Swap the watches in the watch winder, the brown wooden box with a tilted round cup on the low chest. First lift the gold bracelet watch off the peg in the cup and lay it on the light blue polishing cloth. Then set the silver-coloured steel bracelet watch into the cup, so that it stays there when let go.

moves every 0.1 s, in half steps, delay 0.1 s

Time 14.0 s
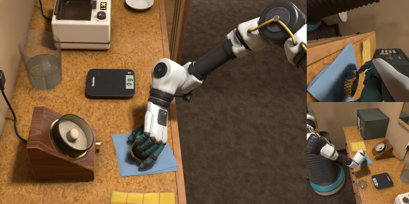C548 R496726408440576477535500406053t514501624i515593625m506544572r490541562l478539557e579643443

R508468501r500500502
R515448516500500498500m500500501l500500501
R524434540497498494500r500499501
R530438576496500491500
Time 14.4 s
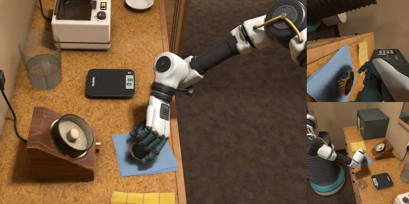C548 R498720410440577477535500406053t515501625i515593625m506544574r490541565l479539559e583643445

R534454608499502486500r500499501
R536470630505506481500
R538482637509512480500
R537488635513518483500
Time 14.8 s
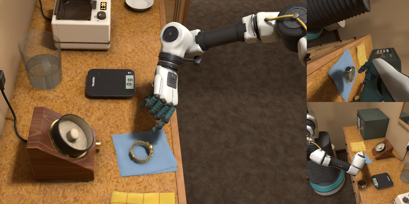C548 R504712432447582479533496406053t515501625i515593625m506544574r490540566l479539560e591648448

R537490634517522485500
R537492632520524486500
R536498628522526488500
R532508606519524490500
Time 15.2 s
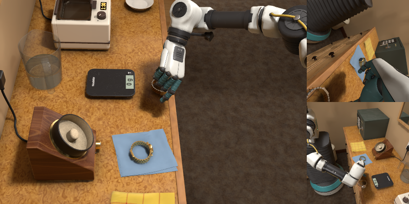C548 R511712459453588495518504402053t515501625i515593625m506544574r490540566l479539560e593650449

R522518575513516494500
R512518543
hold
R504500501
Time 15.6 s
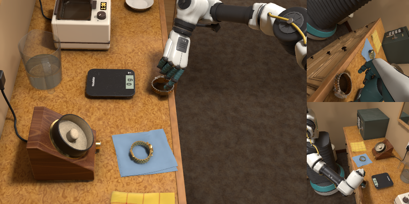C548 R515716473457590505510510401053t515501625i515593625m506544574r490540566l479539560e591651449

R503496495
hold
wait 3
R507494495
hold
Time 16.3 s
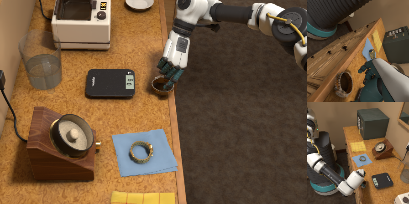C548 R515716473457590506510511401053t515501625i515593625m506544574r490540566l479539560e590651449

hold
R505496495
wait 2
R503504495500502500500
R501514496
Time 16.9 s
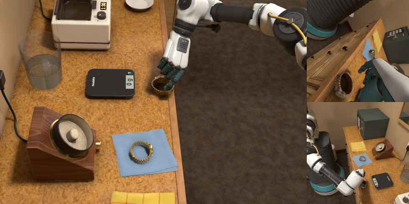C548 R515716473457590506510511401053t515501625i515593625m506544574r490540566l479539560e591651449

R501526496502502498500
R499528496502502498500
R501528496
R503524495
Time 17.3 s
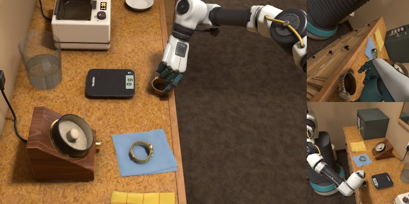C548 R514721473458590507508511401053t515501625i515593625m506544574r490540566l479539560e589652448

R503518495
R503510495
R503502495
R505498495
